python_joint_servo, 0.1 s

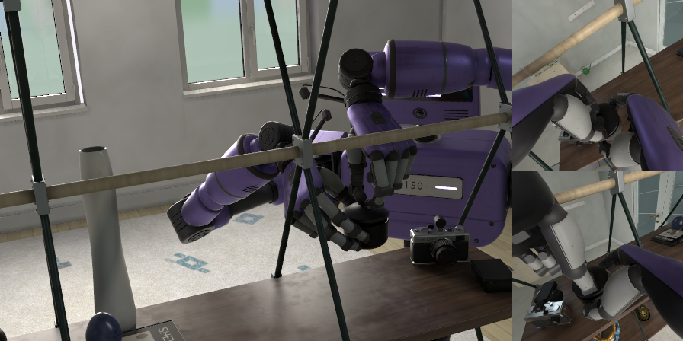R joints 87 35 -44 116 -107 76 -91, 702 -23 107, -5 76 -64, 100 7 0, 97, tips 26 17 218, 41 141 219, 11 140 219, -18 76 98, -39 74 89. L joints 149 4 -105 81 -74 102 -65, 698 -10 164, 9 -8 -99, -69 -72 -1, 3, tips 29 -61 195, 31 -101 197, 11 -79 110, -18 -75 98, -39 -73 89. Torso joints 349. Camera 2159 404 742, -86 -41 -30, -41 91 -6
right.servo_j([1.520, 0.615, -0.772, 2.030, -1.860, 1.333, -1.596])
right.gripper.move(0.097)
right.move_thumb(0.026, 0.017, 0.218)
right.move_index(0.041, 0.141, 0.219)
right.move_middle(0.011, 0.140, 0.219)
right.move_ring(-0.018, 0.076, 0.098)
right.move_little(-0.039, 0.074, 0.089)
left.servo_j([2.609, 0.063, -1.828, 1.414, -1.283, 1.773, -1.138])
left.gripper.move(0.003)
left.move_thumb(0.029, -0.061, 0.195)
left.move_index(0.031, -0.101, 0.197)
left.move_middle(0.011, -0.079, 0.110)
left.move_ring(-0.018, -0.075, 0.098)
left.move_little(-0.039, -0.073, 0.089)
torso.move(0.349)

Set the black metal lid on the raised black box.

right.servo_j([1.521, 0.614, -0.771, 2.029, -1.859, 1.333, -1.596])
right.gripper.move(0.082)
right.move_thumb(0.028, 0.037, 0.217)
right.move_index(0.040, 0.131, 0.219)
right.move_middle(0.011, 0.132, 0.218)
right.move_little(-0.038, 0.073, 0.089)
left.servo_j([2.608, 0.064, -1.828, 1.418, -1.283, 1.772, -1.135])
left.gripper.move(0.000)
left.move_thumb(0.031, -0.073, 0.191)
left.move_index(0.032, -0.090, 0.192)
left.move_little(-0.037, -0.073, 0.089)
